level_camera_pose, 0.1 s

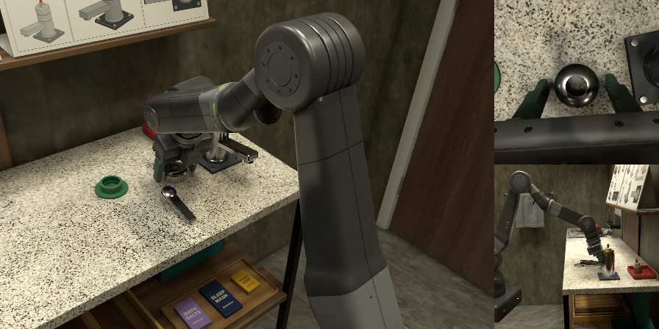R -108 634 895, -20 93 30, 82 0 57, 73. Base. Camera 1471, 4 56 83, 100 -8 0
R473659474480593530582500557073 B500500500

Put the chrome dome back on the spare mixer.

R473658474480593530582500557033
